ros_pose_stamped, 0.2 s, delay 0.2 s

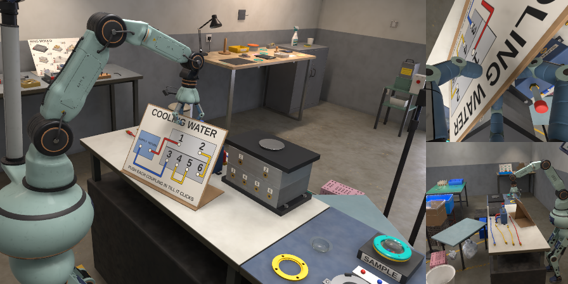R 484 -56 1095, -11 -3 -99, 98 17 -12, 42, tips 0 -29 133, 25 14 133, -25 14 132. Base. Camera -357 -1106 1612, 63 66 -40, 74 -67 7
pose: {position: {x: 0.4845, y: -0.0555, z: 1.0947}, orientation: {x: -0.641, y: -0.765, z: 0.047, w: 0.035}}
gripper: {position: 0.0416}
thumb: {thumb_x: 0.0000, thumb_y: -0.0291, thumb_z: 0.1328}
index: {index_x: 0.0248, index_y: 0.0141, index_z: 0.1327}
middle: {middle_x: -0.0251, middle_y: 0.0141, middle_z: 0.1325}
base: {forward: 0.0000, left: 0.0000, turn_left: 0.000}

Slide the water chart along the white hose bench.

pose: {position: {x: 0.4846, y: -0.0555, z: 1.0948}, orientation: {x: -0.642, y: -0.765, z: 0.047, w: 0.035}}
gripper: {position: 0.0306}
thumb: {thumb_x: 0.0000, thumb_y: -0.0231, thumb_z: 0.1328}
index: {index_x: 0.0191, index_y: 0.0117, index_z: 0.1327}
middle: {middle_x: -0.0211, middle_y: 0.0121, middle_z: 0.1325}
base: {forward: -0.0002, left: 0.0001, turn_left: 0.000}
